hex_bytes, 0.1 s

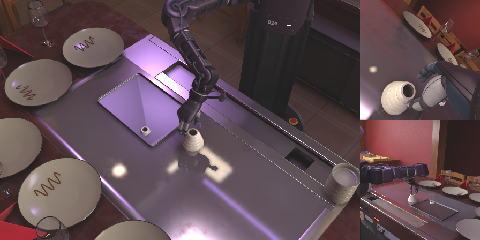R 35 1150 929, 0 100 0, -66 0 -75, 49, tips 13 8 105, 20 70 105, 5 69 105, -8 34 53, -18 33 47. Base. Camera 1233, 0 77 64, 100 0 0

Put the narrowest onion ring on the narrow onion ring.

76F8287E98007FB731664800800800800800800800800800800800800800800800800800800
